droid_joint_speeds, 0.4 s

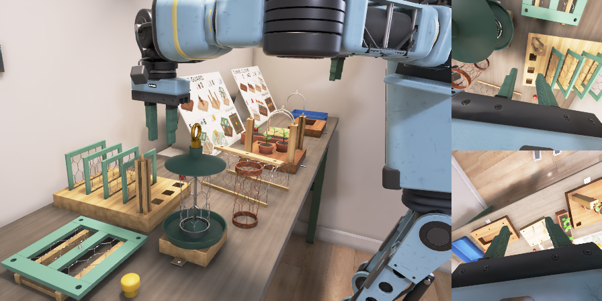R joints 130 66 -108 130 105 -90 61, 330 -290 1121, 0 -1 -100, -1 100 -1, 66. L joints 106 74 -99 89 92 -87 -67, 437 513 1035, -1 0 -100, 99 14 -1, 36. Torso joints 507. Base. Camera -33 970 1225, 53 -79 -32, -82 -57 4

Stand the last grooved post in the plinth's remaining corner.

[0.00, 0.00, 0.00, 0.00, 0.00, 0.00, 0.00, 0.40, -0.04, -0.01, 0.03, -0.36, 0.00, 0.00, -0.09, 0.68, 0.000, 0.000, 0.000, 0.000]
